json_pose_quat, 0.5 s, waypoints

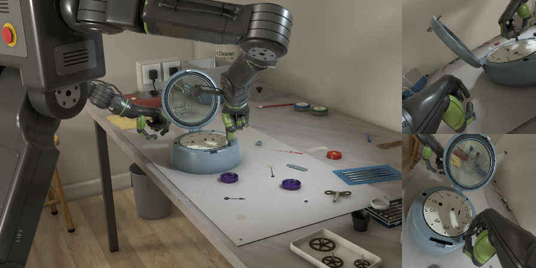R 434 -236 73, 0 0 -100, 80 61 0, 0, tips 17 36 106, 19 53 108, 7 45 63, -10 43 56, -22 42 51. L 449 45 25, 16 -34 -93, -83 47 -31, 3, tips 17 -34 107, 18 -60 107, 6 -43 74, -10 -40 66, -21 -39 59. Base. Camera -638 -989 554, 74 59 -33, 61 -79 -4
{"right": {"position": [0.434, -0.236, 0.073], "rotation": [0.001, 0.444, 0.896, -0.001], "gripper": 0.000, "thumb": [0.017, 0.036, 0.106], "index": [0.019, 0.053, 0.108], "middle": [0.007, 0.045, 0.063], "ring": [-0.010, 0.043, 0.056], "little": [-0.022, 0.042, 0.051]}, "left": {"position": [0.449, 0.045, 0.025], "rotation": [0.015, 0.479, -0.857, 0.189], "gripper": 0.003, "thumb": [0.017, -0.034, 0.107], "index": [0.018, -0.060, 0.107], "middle": [0.006, -0.043, 0.074], "ring": [-0.010, -0.040, 0.066], "little": [-0.021, -0.039, 0.059]}, "base": [0.000, 0.000, 0.000]}

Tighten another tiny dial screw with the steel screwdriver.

{"right": {"position": [0.434, -0.236, 0.115], "rotation": [-0.003, 0.450, 0.893, -0.002], "thumb": [0.019, 0.048, 0.100], "index": [0.022, 0.040, 0.100], "ring": [-0.011, 0.043, 0.056], "little": [-0.021, 0.041, 0.052]}, "left": {"rotation": [0.012, 0.483, -0.855, 0.186], "ring": [-0.010, -0.040, 0.065]}}
